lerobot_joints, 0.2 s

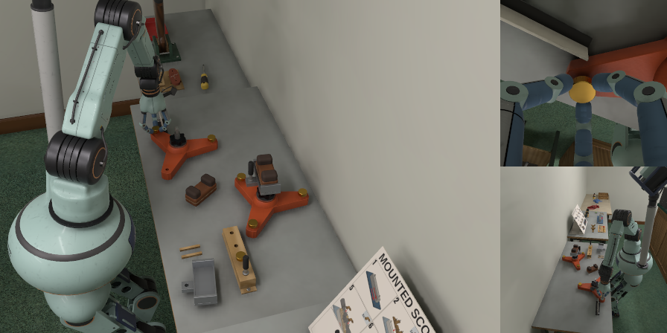R joints -62 42 103 -12 32 166, 212 450 58, 0 0 -100, -6 -100 0, 24, tips 0 -21 145, 17 8 145, -17 10 145. Torso joints 284. Base. Camera 97 -1091 1237, 21 71 -67, 96 -28 1
{"j1.pos": -62.1, "j2.pos": 42.1, "j3.pos": 103.1, "j4.pos": -12.5, "j5.pos": 31.6, "j6.pos": 166.0, "grip.pos": 17, "thumb_x.pos": 0.0, "thumb_y.pos": -20.7, "thumb_z.pos": 145.1, "index_x.pos": 17.1, "index_y.pos": 8.4, "index_z.pos": 145.1, "middle_x.pos": -17.5, "middle_y.pos": 10.1, "middle_z.pos": 145.2, "t1.pos": 283.7, "forward.pos": 0.0, "left.pos": 0.0, "turn_left.pos": 0.0}

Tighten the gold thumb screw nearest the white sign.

{"j1.pos": -62.1, "j2.pos": 42.2, "j3.pos": 103.0, "j4.pos": -12.5, "j5.pos": 31.7, "j6.pos": 167.3, "grip.pos": 20, "thumb_x.pos": 0.0, "thumb_y.pos": -22.2, "thumb_z.pos": 144.8, "index_x.pos": 18.6, "index_y.pos": 10.4, "index_z.pos": 144.8, "middle_x.pos": -19.0, "middle_y.pos": 11.4, "middle_z.pos": 145.0, "t1.pos": 283.7, "forward.pos": 0.0, "left.pos": 0.0, "turn_left.pos": 0.0}
